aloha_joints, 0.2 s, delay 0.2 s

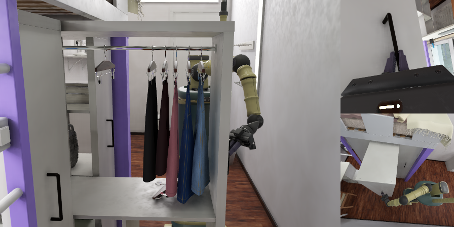R joints -30 74 -6 81 94 -52 -29, 688 97 950, 59 -64 -50, 74 68 0, 11. Torso joints 848. Camera 1953 -124 1381, -98 -3 -20, -3 100 1
[-0.519, 1.299, -0.112, 1.406, 1.633, -0.900, -0.515, 0.10, 0.848]

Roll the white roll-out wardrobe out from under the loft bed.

[-0.582, 1.343, -0.028, 1.243, 1.745, -1.014, -0.644, 0.00, 0.848]
